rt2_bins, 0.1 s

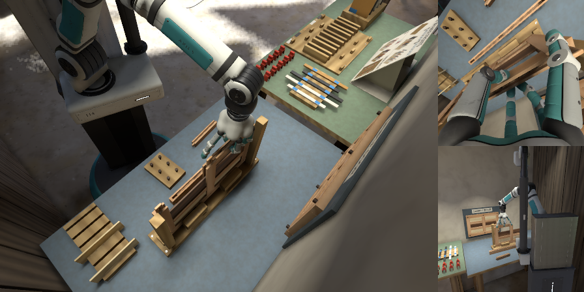R 496 319 277, -4 -1 -100, 93 36 -4, 18, tips 0 -17 147, 89 -29 145, 10 14 146, -10 13 146, -89 -29 145. Base. Camera 845 70 934, -46 27 -85, 44 89 5

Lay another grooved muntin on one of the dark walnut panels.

0 128 128 121 128 128 128 251 128 128 128 128 128 128 128 128 128 128 128 128 128 128 128 128 128 128
